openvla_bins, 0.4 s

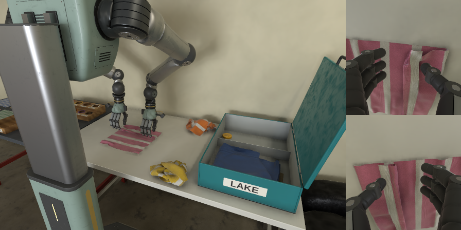R -132 98 1246, -3 95 32, -43 28 -86, 60, tips 0 -40 145, 23 38 146, 0 38 146, -23 38 147. L -333 60 1339, -3 95 32, 44 -28 85, 60, tips 0 40 145, 23 -38 147, 0 -38 146, -23 -38 147. Base. Camera 648, -1 -91 -41

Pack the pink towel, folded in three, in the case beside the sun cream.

128 128 128 128 128 128 120 128 128 128 128 128 128 128 128 128 128 128 128 127 128 128 128 128 128 121 128 128 128 128 128 128 128 128 128 128 128 128 128 128 128
